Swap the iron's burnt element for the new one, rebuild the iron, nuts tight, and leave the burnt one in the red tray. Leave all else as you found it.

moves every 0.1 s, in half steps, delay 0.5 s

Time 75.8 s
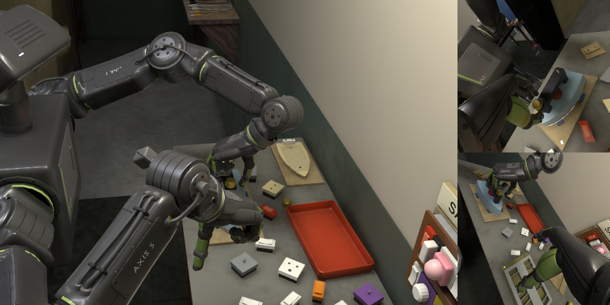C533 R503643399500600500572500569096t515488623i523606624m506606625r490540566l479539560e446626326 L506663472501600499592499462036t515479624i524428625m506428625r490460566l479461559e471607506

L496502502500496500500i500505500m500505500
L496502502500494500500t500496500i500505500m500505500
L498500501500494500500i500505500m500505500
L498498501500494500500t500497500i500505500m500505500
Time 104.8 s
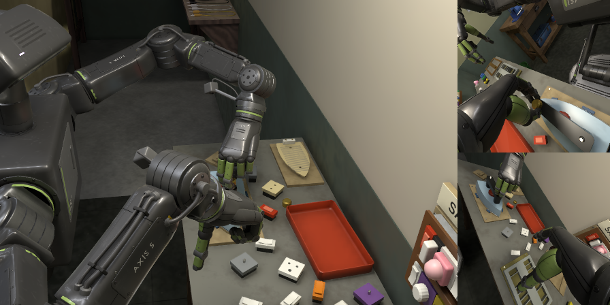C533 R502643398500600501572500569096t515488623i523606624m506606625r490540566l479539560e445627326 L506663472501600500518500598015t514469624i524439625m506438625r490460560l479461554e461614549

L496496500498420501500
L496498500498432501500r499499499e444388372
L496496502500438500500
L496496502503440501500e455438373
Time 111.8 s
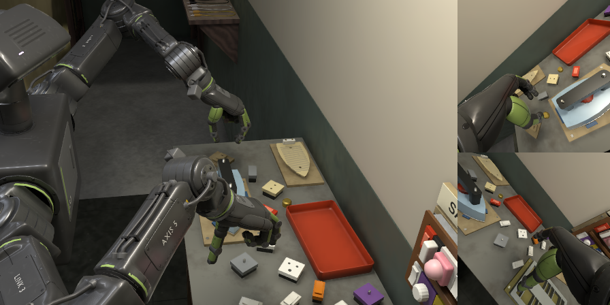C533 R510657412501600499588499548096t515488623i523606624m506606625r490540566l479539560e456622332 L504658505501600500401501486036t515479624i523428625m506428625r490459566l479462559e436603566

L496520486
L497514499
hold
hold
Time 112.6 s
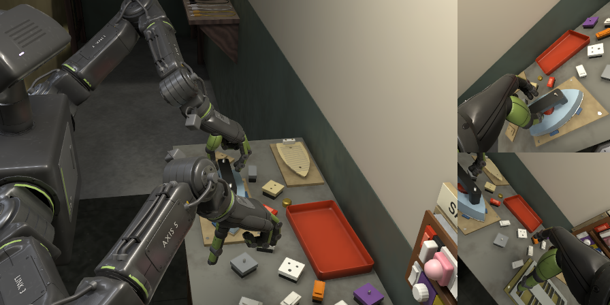C533 R510657412501600499587499548096t515488623i523606624m506606625r490540566l479539560e456622332 L503662484500600500401500484036t515479624i523428625m506428625r490460566l478461559e450597550

L499526503497500499500
L498516501
hold
hold
hold
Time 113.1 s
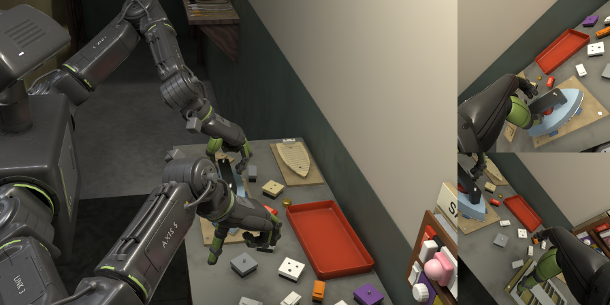C533 R510657412501600499587499548096t515488623i523606624m506606625r490540566l479539560e456622332 L504665484500600500401500484043t515482624i523424625m507424625r490460566l478461559e451599551

Lt500493500i500505500m500505500
L499498503
Li500505500m500505500
Lt500495500i500505500m500505500
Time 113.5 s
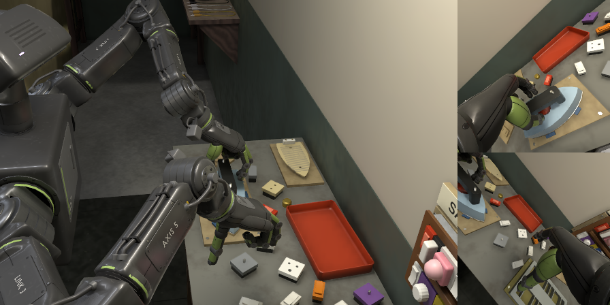C533 R510657412501600499587499548096t515488623i523606624m506606625r490540566l479539560e456622332 L504668484500600499401500484044t515483624i523423625m507423625r490460566l478461559e452600551

Lt500496500i500505500m500505500
Lt500496500i500505500m500505500
Lt500500499i500505500m500505500
Li500505500m500505500
Lt501494499i500502499m500502499
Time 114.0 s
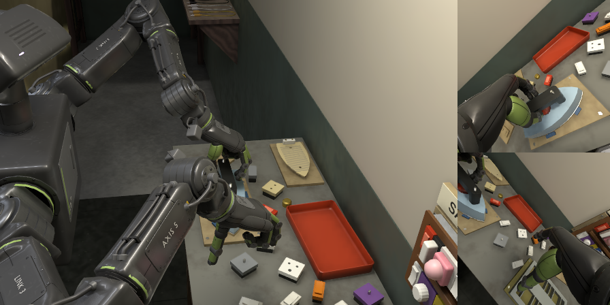C533 R510657412501600499587499548096t515488623i523606624m506606625r490540566l479539560e456622332 L504668484500600499401500484031t515475625i523429625m506429625r490460566l478461559e452600551

Lt501484496i499504498m500503498r500500497l501500498
Lt502476493i499507497m499506496
Li499510497m499509496r500500497l501499497
Lr500500497
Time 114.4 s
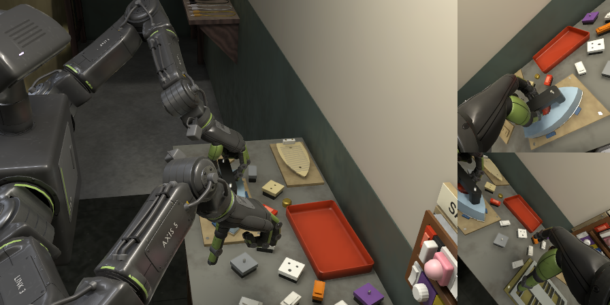C533 R510657412501600499587499548096t515488623i523606624m506606625r490540566l479539560e456622332 L504668484500600499401500484026t515475624i524434626m507434626r490460566l478461559e452600551

Lt502480494l500500498
Lr500500497l500500498
Lr500500497l500500498
hold
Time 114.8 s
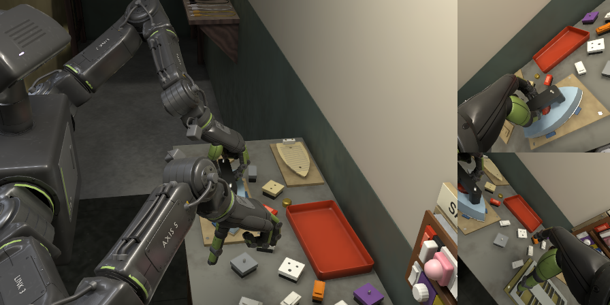C533 R510657412501600499587499548096t515488623i523606624m506606625r490540566l479539560e456622332 L504669484500600499401500484022t515472624i524434625m506434625r490460563l479460556e452600551

Lr500499497l500499498
hold
hold
L498488501r500499499l500499499
L498476501
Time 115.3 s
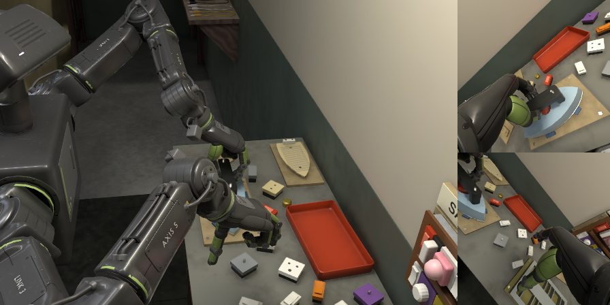C533 R510657412501600499587499548096t515488623i523606624m506606625r490540566l479539560e456622332 L504668484500600499401500484022t515472624i524434625m506434625r490460559l479460553e452600551

L498462501e486480497
L499450503r499499499
L498444501
L498444501
L498456501
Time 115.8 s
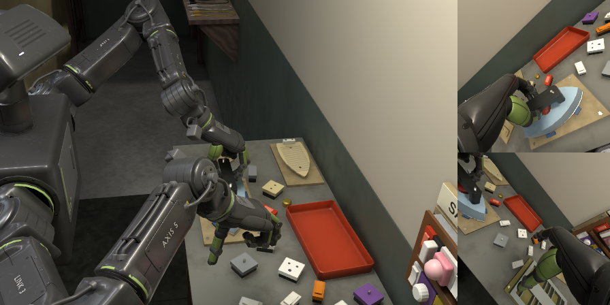C533 R510657412501600499587499548096t515488623i523606624m506606625r490540566l479539560e456622332 L504668484500600499401500484022t515472624i524434625m506434625r490459557l478459552e452600551

L499470503
L497484503
hold
hold
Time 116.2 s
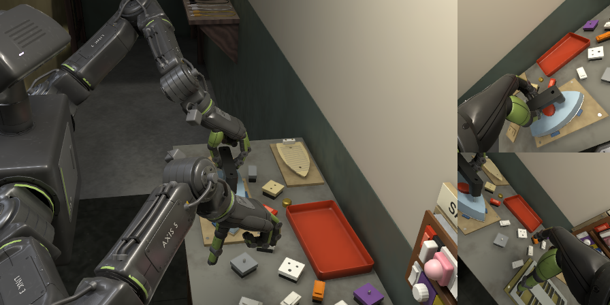C533 R510657412501600499587499548096t515488623i523606624m506606625r490540566l479539560e456622332 L504657484500600499401500484022t515472624i524434625m506434625r490458556l478458551e447595551

L498498501
hold
hold
L492496512
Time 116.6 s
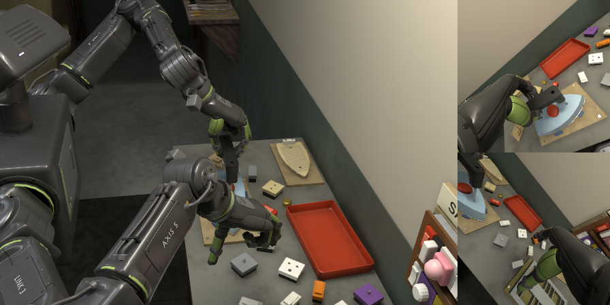C533 R510657412501600499587499548096t515488623i523606624m506606625r490540566l479539560e456622332 L504652484500600499401500484022t515472624i524434625m506434625r489457556l478458551e446594551

L486494528
L474494551e462506543
L465494570e445514559
L457496587e431528572
L454498594e420540577
L453498597498500501500e412550574
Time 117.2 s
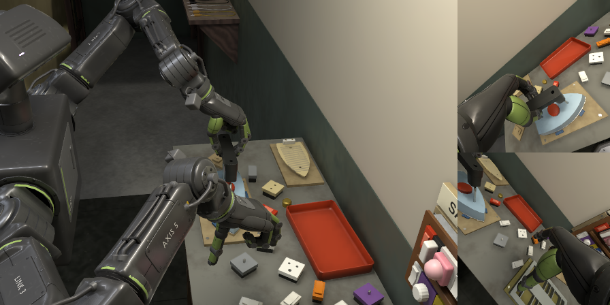C533 R510657412501600499587499548096t515488623i523606624m506606625r490540566l479539560e456622332 L503651486500600499401500484022t515472624i524434625m506434625r489457556l478458551e446594552

L453498597
L453500597
L456504594500500500500
L462518582
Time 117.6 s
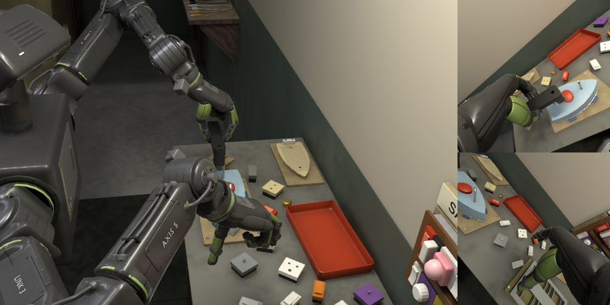C533 R510657412501600499587499548096t515488623i523606624m506606625r490540566l479539560e456622332 L495651505501600499401501484022t515472624i524434625m506434625r489457556l478458551e430600569

L466540567
L478568545
L488586523
L497592508
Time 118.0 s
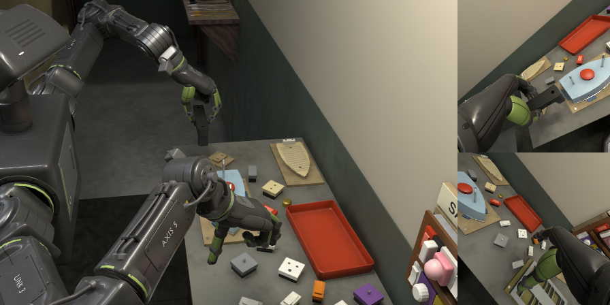C533 R510657412501600499587499548096t515488623i523606624m506606625r490540566l479539560e456622332 L486651524500600498401500484022t515472624i524434625m506434625r489457556l478458551e415612579

L500584500
L499564498
L497542499
L499526498
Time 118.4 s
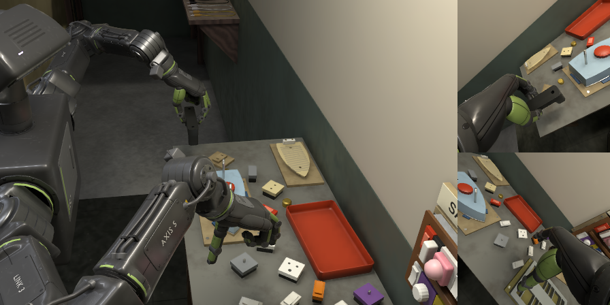C533 R510657412501600499587499548096t515488623i523606624m506606625r490540566l479539560e456622332 L480663537500600498401500483022t515472624i524434625m506434625r489457556l478458551e400628585

L500518500
L500508500
hold
hold
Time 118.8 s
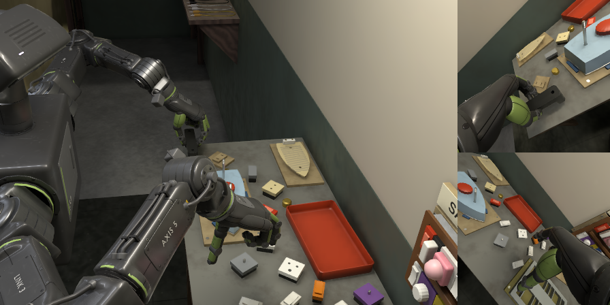C533 R510657412501600499587499548096t515488623i523606624m506606625r490540566l479539560e456622332 L480680538500600498401500483022t515472624i524434625m506434625r489457556l478458551e397634586

Lt501490498i499505499m500505499
Lt499500500i500501500m500501500
L500496500t500502500i500498500m500498500
L500494500t500504500i500496500m500496500
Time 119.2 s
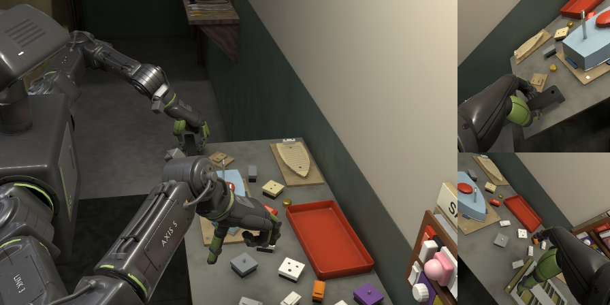C533 R510657412501600499587499548096t515488623i523606624m506606625r490540566l479539560e456622332 L480684538500600498401500483022t515472624i524434625m506434625r489457556l478458551e397635586

L500484500t500510500i500489500m500489500r500501502l500501501
L500472500t501523500i500478500m500478500r500501504l500500503
L500452500t500531500i500470500m500469500l500501504
L501432497t500528499i500475500m500472500r500501506
L503422492l501503504
L507422482503500501500i500494499r500501505l501502503e528450494
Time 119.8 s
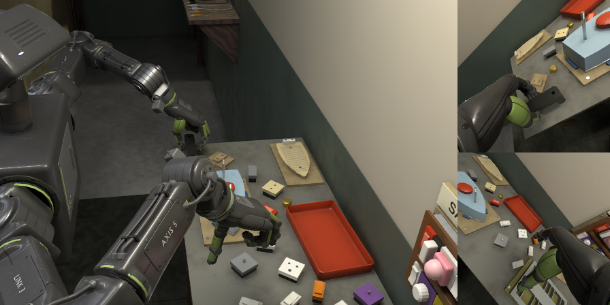C533 R510657412501600499587499548096t515488623i523606624m506606625r490540566l479539560e456622332 L480683538500600498401500483030t515475624i524431625m506431625r489458556l478458551e397635586

L517434464507500501500i500497499r500500502l501501503e553428486
L526452445512500501500r500500502
L533476431514500503500
L534490424514500503500
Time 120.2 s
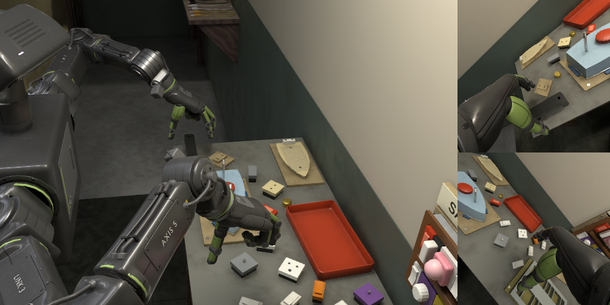C533 R510657412501600499587499548096t515488623i523606624m506606625r490540566l479539560e456622332 L480671537501600498401500483095t515508624i524398625m506397626r490459562l478460555e397633586

L535496421516502502500
L535498421516502502500
L537500420514500503500e593440418
L535500421514500503500e584446408
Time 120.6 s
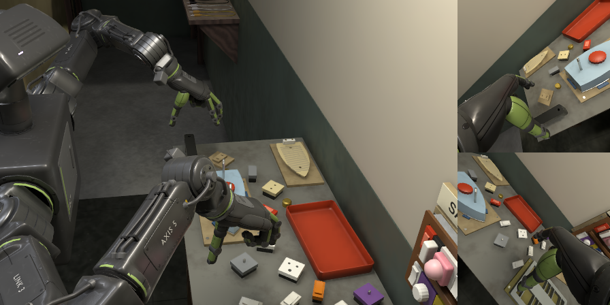C533 R510657412501600499587499548096t515488623i523606624m506606625r490540566l479539560e456622332 L484658528500600504401500483096t515512623i524396625m506394625r490460566l478461559e408620583

L535498421516500502500
L534498424516502502500
L532502429514502503500
L527508438512500501500
